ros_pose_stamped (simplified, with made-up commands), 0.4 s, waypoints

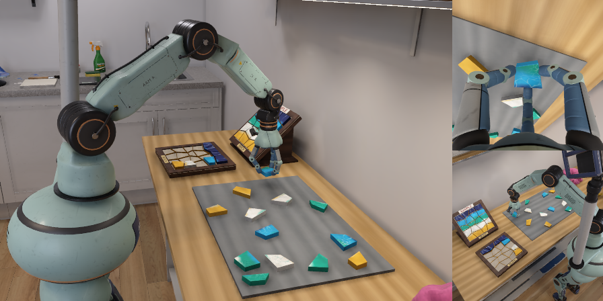R 566 182 68, 4 -3 -100, 98 -21 4, 41, tips 0 -30 146, 25 14 146, -23 14 146. Base. Camera 48 -1074 654, 26 90 -36, 96 -27 1
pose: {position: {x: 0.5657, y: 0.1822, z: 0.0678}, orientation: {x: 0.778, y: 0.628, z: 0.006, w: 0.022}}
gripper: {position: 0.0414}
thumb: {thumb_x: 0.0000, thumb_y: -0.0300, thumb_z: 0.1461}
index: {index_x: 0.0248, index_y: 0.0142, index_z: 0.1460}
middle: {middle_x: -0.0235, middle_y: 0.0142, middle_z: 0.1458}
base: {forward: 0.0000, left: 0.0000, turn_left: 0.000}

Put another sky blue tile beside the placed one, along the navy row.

pose: {position: {x: 0.5175, y: 0.2617, z: 0.0779}, orientation: {x: 0.629, y: 0.775, z: -0.001, w: 0.064}}
gripper: {position: 0.0266}
thumb: {thumb_x: 0.0000, thumb_y: -0.0238, thumb_z: 0.1441}
index: {index_x: 0.0182, index_y: 0.0092, index_z: 0.1435}
middle: {middle_x: -0.0185, middle_y: 0.0091, middle_z: 0.1439}
base: {forward: -0.0002, left: -0.0002, turn_left: 0.000}
